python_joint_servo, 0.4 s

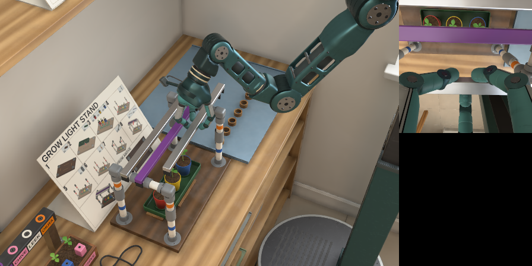R joints -34 29 111 19 -102 160, 443 282 314, 2 1 -100, -45 -89 -2, 25, tips 0 -19 150, 16 9 150, -22 12 153. Torso joints 835. Base. Camera -54 1199 1327, 32 -62 -71, -89 -46 0
arm.servo_j([-0.587, 0.500, 1.937, 0.326, -1.772, 2.792])
arm.gripper.move(0.025)
arm.move_thumb(0.000, -0.019, 0.150)
arm.move_index(0.016, 0.009, 0.150)
arm.move_middle(-0.022, 0.012, 0.153)
torso.move(0.835)
base.move(0.000, 0.000, 0.000)

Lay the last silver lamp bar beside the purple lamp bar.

arm.servo_j([-0.635, 0.562, 1.756, 0.286, -1.634, 2.802])
arm.gripper.move(0.010)
arm.move_thumb(0.000, -0.016, 0.149)
arm.move_index(0.011, 0.007, 0.148)
arm.move_middle(-0.010, 0.006, 0.148)
